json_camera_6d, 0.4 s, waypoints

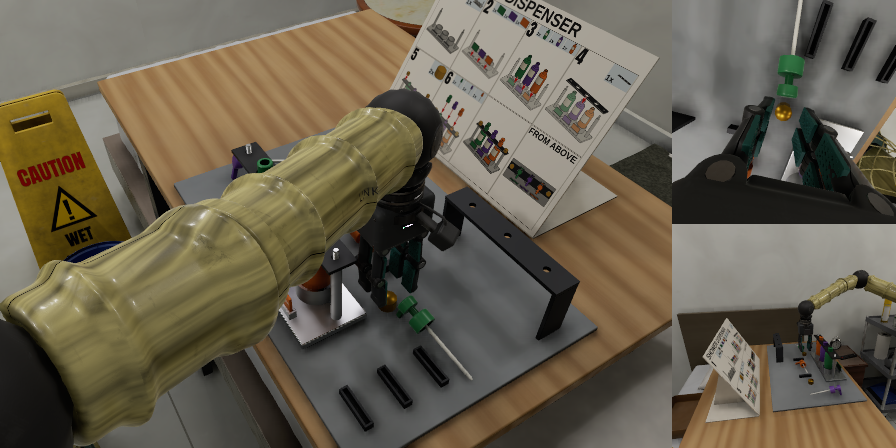R 68 71 781, 0 73 69, -86 36 -37, 36. Camera 653, 0 -73 -69
{"arm": {"position": [0.068, 0.071, 0.781], "rotation": [0.515, 0.587, -0.625, -0.857, 0.357, -0.371], "gripper": 0.036}}

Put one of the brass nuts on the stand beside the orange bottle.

{"arm": {"position": [0.070, 0.095, 0.803], "rotation": [0.515, 0.587, -0.624, -0.857, 0.356, -0.372], "gripper": 0.036}}
